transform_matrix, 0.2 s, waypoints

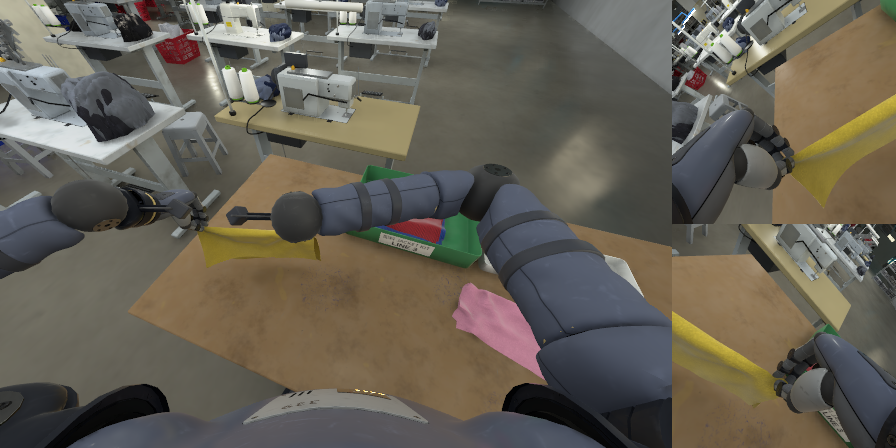R 442 66 184, 4 0 -100, 100 -4 4, 0, tips 16 45 122, 22 57 126, 4 56 124, -13 51 122, -28 53 109. L 451 323 196, 3 0 -100, -100 3 -3, 0, tips 16 -44 122, 20 -56 125, 4 -53 124, -13 -51 122, -27 -52 109. Base. Head 0 52. Camera 126 0 621, 61 0 -79, 0 -100 0
right matrix: 0.039 0.999 0.036 0.442 0.999 -0.039 0.001 0.066 0.002 0.036 -0.999 0.184; gripper: 0.000; thumb: 0.016 0.045 0.122; index: 0.022 0.057 0.126; middle: 0.004 0.056 0.124; ring: -0.013 0.051 0.122; little: -0.028 0.053 0.109
left matrix: -0.035 -0.999 0.033 0.451 -0.999 0.034 -0.003 0.323 0.002 -0.033 -0.999 0.196; gripper: 0.000; thumb: 0.016 -0.044 0.122; index: 0.020 -0.056 0.125; middle: 0.004 -0.053 0.124; ring: -0.013 -0.051 0.122; little: -0.027 -0.052 0.109
base: 0.000 0.000 0.000
head: -0.002 0.909

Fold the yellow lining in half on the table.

right matrix: 0.022 0.999 0.035 0.423 1.000 -0.022 0.001 0.065 0.002 0.035 -0.999 0.181; thumb: 0.017 0.057 0.117; index: 0.021 0.045 0.121; middle: 0.004 0.053 0.123
left matrix: -0.017 -0.999 0.032 0.428 -1.000 0.017 -0.003 0.323 0.002 -0.032 -0.999 0.193; thumb: 0.017 -0.058 0.116; index: 0.020 -0.045 0.121; middle: 0.004 -0.050 0.122
